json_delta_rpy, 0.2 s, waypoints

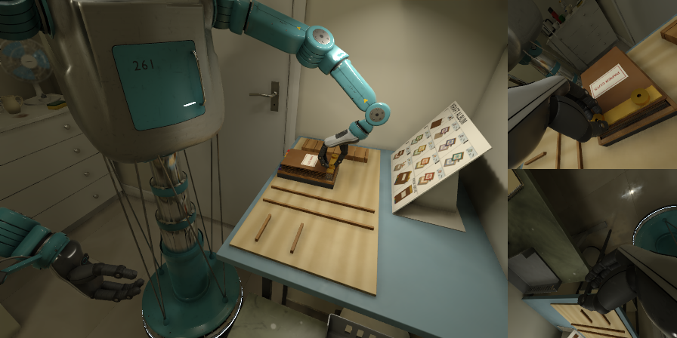R 369 -242 116, 70 72 -2, -4 1 -100, 24, tips 15 27 124, 21 67 125, 5 66 125. L 351 448 90, 0 -1 -100, 82 57 0, 15, tips 21 -32 124, 24 -61 125, 5 -62 125. Base. Camera 741 -268 540, -64 57 -52, 67 74 -1

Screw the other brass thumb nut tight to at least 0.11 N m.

{"right": {"position": {"x": 0.1, "y": -0.1, "z": -0.1}, "grip": 0.26, "thumb": {"thumb_x": 0.0, "thumb_y": 0.1, "thumb_z": 0.0}, "index": {"index_x": -0.2, "index_y": 0.4, "index_z": 0.1}, "middle": {"middle_x": 0.0, "middle_y": -0.6, "middle_z": -0.1}}, "left": {"position": {"x": 0.6, "y": 0.2, "z": 0.0}, "rotation": {"roll": 0.1, "pitch": 0.0, "yaw": -0.3}, "grip": 0.17, "thumb": {"thumb_x": 0.2, "thumb_y": 0.5, "thumb_z": -0.2}, "index": {"index_x": 0.0, "index_y": -2.0, "index_z": 0.0}, "middle": {"middle_x": -0.1, "middle_y": -0.6, "middle_z": -0.3}}}
